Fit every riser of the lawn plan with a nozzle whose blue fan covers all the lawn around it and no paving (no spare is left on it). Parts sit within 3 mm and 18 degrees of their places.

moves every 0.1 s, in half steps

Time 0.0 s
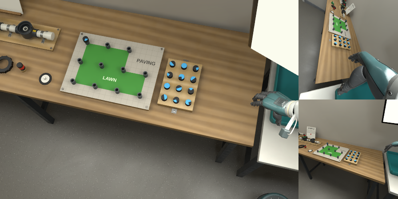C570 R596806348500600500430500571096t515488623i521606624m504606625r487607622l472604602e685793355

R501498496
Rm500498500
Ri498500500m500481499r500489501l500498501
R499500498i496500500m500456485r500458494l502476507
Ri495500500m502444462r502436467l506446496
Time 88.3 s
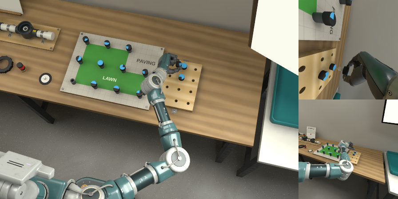C570 R517843417579556526469499595011t515528624i515565625m507544564r490541557l479541552e508815303

R384496487500476500500
R384498487500474500500t501513496m500500499r500502499l500501499
R386498485500474500500
R384500485500474500500
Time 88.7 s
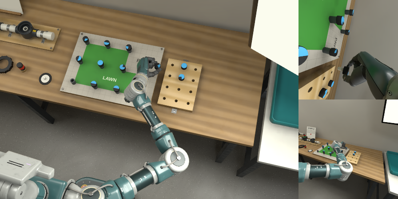C570 R490842415572556541451499587012t515528624i515565625m507545563r490543556l478542551e507817303

R384500487498474500500e488506515
R386498487498474500500e485506519
R386496487500476500500e482508522
R386500485500476502500
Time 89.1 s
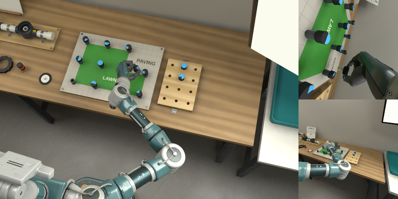C570 R469842413564556552437500578012t515528624i515565625m507545563r490543556l478542551e504819307

R386500485500474502500
R386500485500474500500
R386498487500474500500
R386498487500474500500
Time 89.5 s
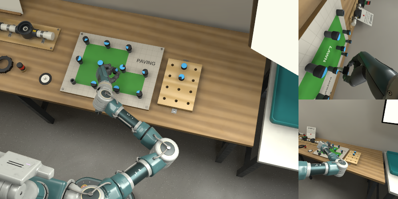C570 R445843411554556563424500565012t515528624i515565625m507545563r490543556l478542551e498822313

R386498487500474500500e464506534
R386500485500474500500e462504536
R386500487500474500500e458506537
R386502487500474500500e454508536
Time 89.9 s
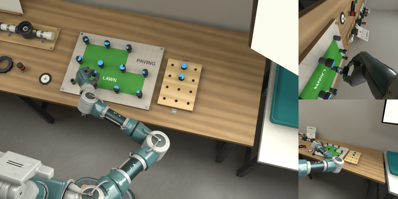C570 R421843408541556571413500550012t515528624i515565625m507545563r490543556l478542551e489823320

R389506488500474500500e450508533
R400514487500478500500e454510525
R414518488500480502500e460510521
R438520492500486502500
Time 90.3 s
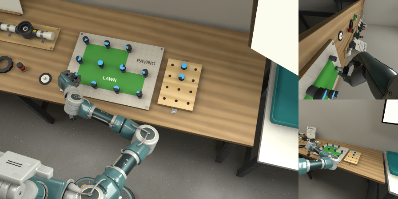C570 R399845406529556577406500535012t515528624i515565625m507545563r490543556l478542551e479825326

R460516496502490500500
R480510497
hold
hold
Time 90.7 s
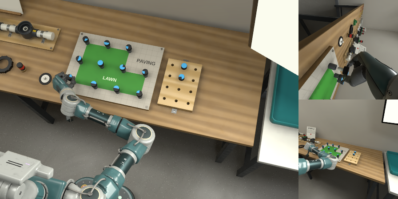C570 R392848406524556579404500529012t515528624i515565625m507545563r490543556l478542551e476827327

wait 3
R498500500
hold
hold
R496500499
hold
hold
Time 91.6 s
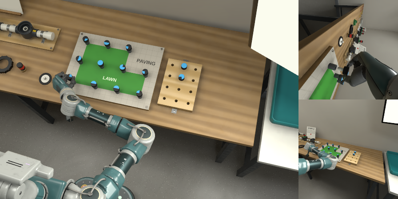C570 R391848406524556579404500529012t515528624i515565625m507545563r490543556l478542551e476827327

R498504500
R498512500
R498520500
R498524500
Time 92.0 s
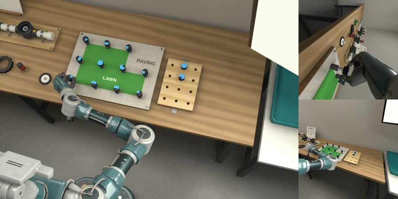C570 R391851406524556579404500529012t515528624i515565625m507545563r490543556l478542551e476828326

R499526498
R499524498
R499520498
R498514500
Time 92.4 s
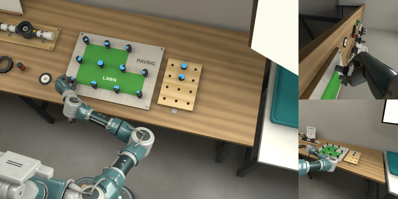C570 R392855406524556579404500529012t515528624i515565625m507545563r490543556l478542551e476831325

hold
hold
hold
Rt501506499i501493499
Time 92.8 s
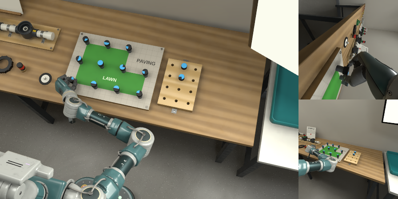C570 R392856406524556579404500529012t515528624i515565625m507545563r490543556l478542551e475831325

R499498498t500501500i500499500
Rt500499500i500501500
Rt500499500i500501500
R498498500t500498500i500502500
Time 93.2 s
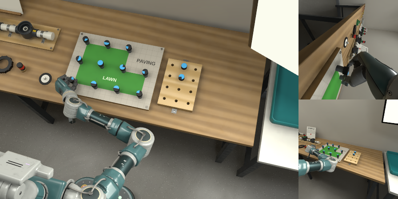C570 R392856406524556579404500529015t515526624i515567625m507545563r490543556l478542551e476831325

R498496500t500497500i500502500
R498484500t500494500i500506500m500499504r500499504l500499503
R499470498m500498507
R501454488t500496500m500498508r500498507l501498506
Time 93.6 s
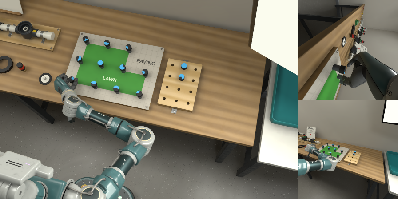C570 R392852406524556579404500529022t515521624i515573625m507543568r490542559l478541553e476829325

R504444476i500502500m500500506l500499504
R510434461m500501505r499500504l500500503
R515432448r500500502l500500502e531466502
R520430437r500500502
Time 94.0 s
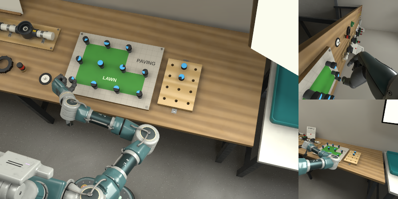C570 R395838397524556580404500529024t515520624i515574626m507543574r490541564l478540558e481824326

R520434431
R521444427498500500500l500500501
R520458429r500499501
R518476437
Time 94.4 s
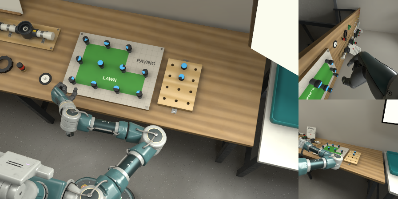C570 R399828385523556579404500529024t515520624i515574626m507544574r490541565l478540559e488819324

R514492446l501499501
R510500459
R505500472
hold
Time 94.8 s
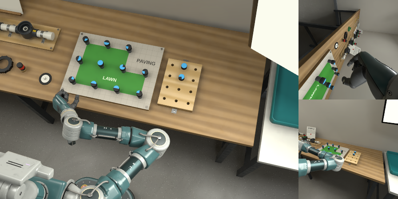C570 R402827376524556579404500529024t515520624i515574626m507544574r490540566l479539560e491820321

R499500496
hold
hold
hold
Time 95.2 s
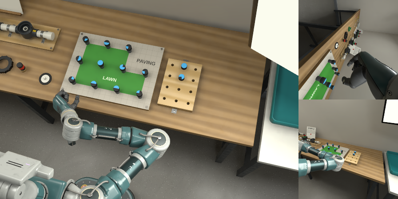C570 R402827375524556579404500529024t515520624i515574626m507544574r490540566l479539560e491820321

hold
hold
hold
hold
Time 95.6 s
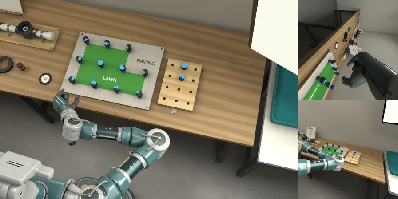C570 R402827375524557579404500529024t515520624i515574626m507544574r490540566l479539560e491820321

done
